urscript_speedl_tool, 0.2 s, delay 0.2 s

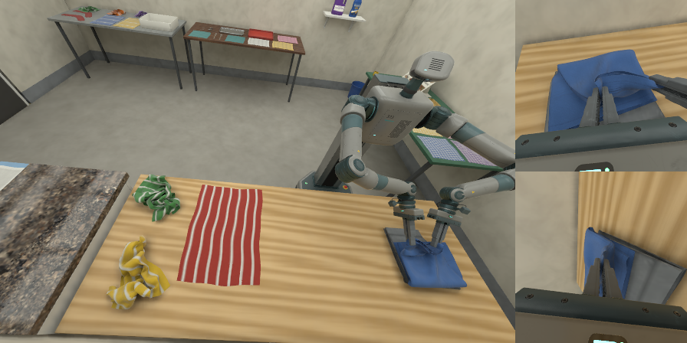R 837 846 312, 12 57 -81, 4 81 58, 6. L 962 848 304, -22 65 -72, -98 -12 19, 7. Base. Camera 1752, 8 77 63, 99 -11 0

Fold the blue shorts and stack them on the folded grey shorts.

speedl(in_tool([0.001, 0.071, -0.027, 0.02, 0.01, -0.01]), a=5) # right
rq_move(245) # right
speedl(in_tool([-0.076, 0.006, -0.016, -0.02, 0.05, -0.02]), a=5) # left
rq_move(239) # left
set_base([0.000, 0.000, 0.00])
